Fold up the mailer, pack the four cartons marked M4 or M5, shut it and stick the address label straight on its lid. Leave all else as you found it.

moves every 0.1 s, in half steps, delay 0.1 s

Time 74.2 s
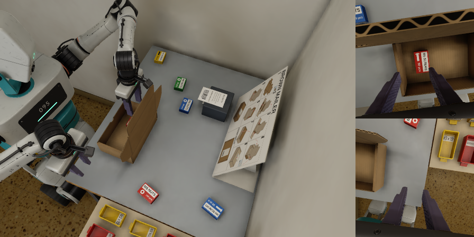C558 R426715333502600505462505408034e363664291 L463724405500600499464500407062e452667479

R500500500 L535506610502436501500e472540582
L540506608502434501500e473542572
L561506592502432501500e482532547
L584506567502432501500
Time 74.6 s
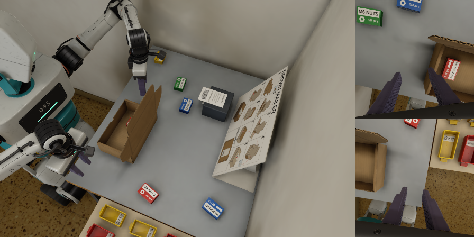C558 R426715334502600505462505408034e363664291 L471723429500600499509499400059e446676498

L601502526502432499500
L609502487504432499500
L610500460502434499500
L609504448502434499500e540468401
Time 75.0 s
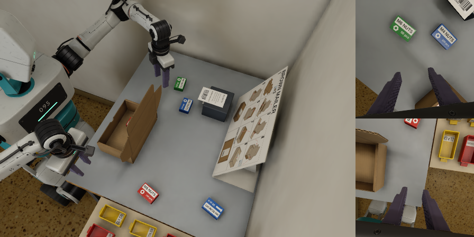C558 R426715334502600505462505408034e363664291 L492723436499600499557500418059e448676494

L603518446502434499500e537480396
L589536451501438496500e536500408
L558558468501456496500
L527566484501476496500
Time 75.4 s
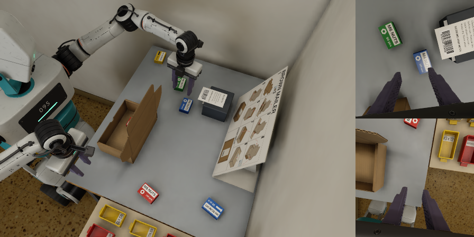C558 R426716333502600505462505408034e363664291 L513727426498600500589502455059e457672473

L510544494499490496500
L503516497
hold
L501500498500500500500
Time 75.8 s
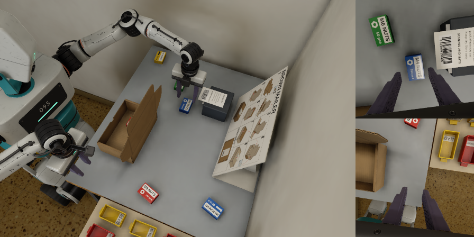C558 R426715334502600505462505408034e363664291 L517736424500600500594500465059e459675471

hold
L500500500
L501506498500500500497
L497534487
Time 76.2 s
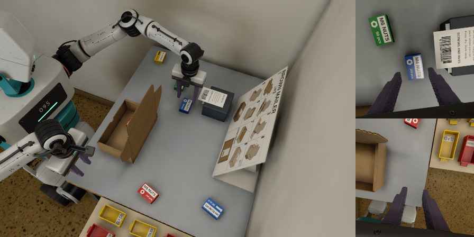C558 R426715333502600505462505408034e363664291 L517736424500600500594500465059e459675471

L493562478
L496566484500498500497e511530505
L498552493500498500497e509528506
L499536498500500500497
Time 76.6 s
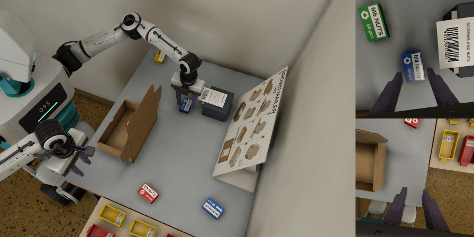C558 R426716333502600505462505408034e363664291 L516747421500600500594500466055e461680471

L500522500500500500497
L500510500500500500497
L500502500500500500497
L500500500500500500497
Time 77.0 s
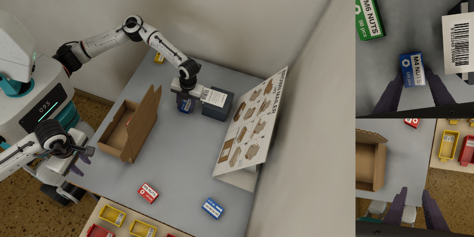C558 R426715334502600505462505408034e363664291 L516752420500600500594500466049e462683472

L500500500500500500497
L500500500500500500497
L500500500500500500497
hold
L500492500500500500497
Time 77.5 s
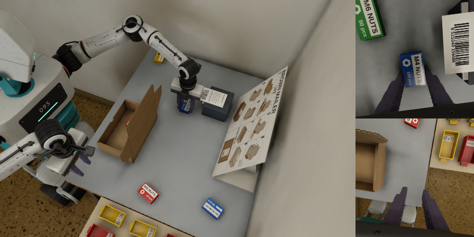C558 R426715334502600505462505408034e363664291 L516752420500600500594500466044e462683472

L500476500
L500454500500500500497
L500434500
L500440500
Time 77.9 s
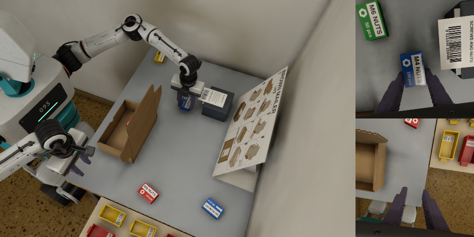C558 R426715334502600505462505408034e363664291 L516745420500600500594500466044e461681471

L501470498
L500494500
hold
hold
L498452501500514500500e491478494
